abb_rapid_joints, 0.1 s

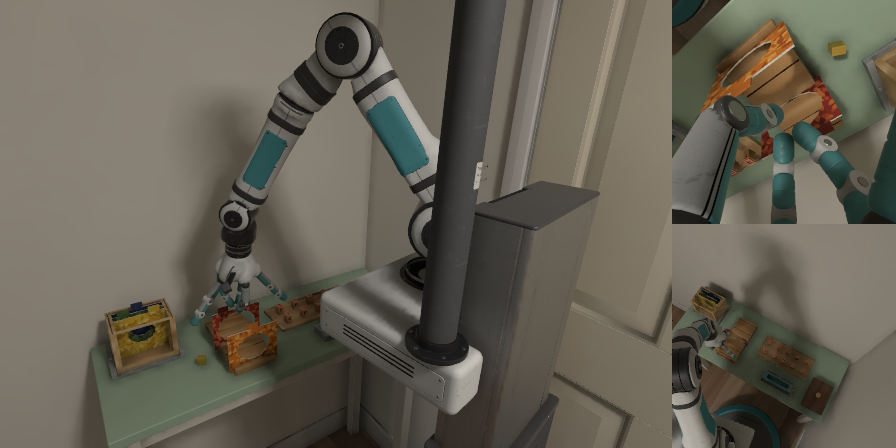R joints -29 26 123 -12 23 48, 479 207 182, 16 -1 -99, 98 -15 16, 13, tips 0 -14 146, 112 -36 129, 9 12 147, -9 11 147, -109 -35 133. Torso joints 793. Camera -306 628 711, 68 -65 -34, -68 -73 2
MoveAbsJ [-28.7,26.2,123.2,-11.9,23.0,48.2], vmax, fine, tool0;
g_MoveTo 13.0;
Set_thumb [0.0,-14.2,146.3];
Set_index [112.1,-36.2,129.4];
Set_middle [9.0,11.7,146.6];
Set_ring [-8.7,11.5,147.1];
Set_little [-109.2,-35.3,132.5];
Set_torso [792.9];

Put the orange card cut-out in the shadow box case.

MoveAbsJ [-28.4,24.9,127.6,-13.8,21.1,49.8], vmax, fine, tool0;
g_MoveTo 13.5;
Set_thumb [0.0,-14.1,146.2];
Set_index [112.4,-36.3,129.2];
Set_middle [9.0,11.9,146.6];
Set_ring [-9.4,12.2,147.3];
Set_little [-113.7,-36.7,128.1];
